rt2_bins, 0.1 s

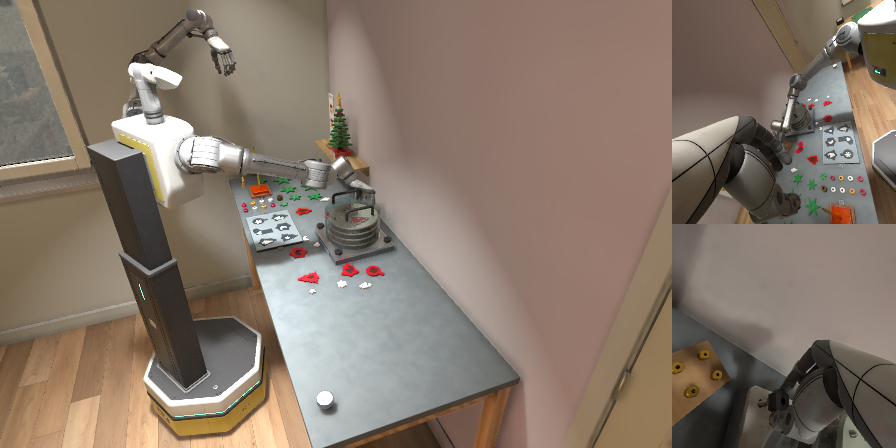R 712 -432 880, -30 -23 -93, 61 -79 0, 12, tips 15 31 134, 17 70 135, 7 49 67, -11 47 60. L 567 277 1438, 1 0 -100, -4 100 0, 38, tips 14 -24 134, 25 -78 136, 7 -78 136, -11 -78 131. Base. Camera -644 -1439 1845, 64 56 -52, 64 -76 -3

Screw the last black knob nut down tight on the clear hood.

0 128 128 126 128 128 128 255 128 128 128 128 128 128 128 128 128 128 128 128 128 128 128 128 128 128 162 128 128 128 128 128 128 128 128 128 128 128 128 128 128 128
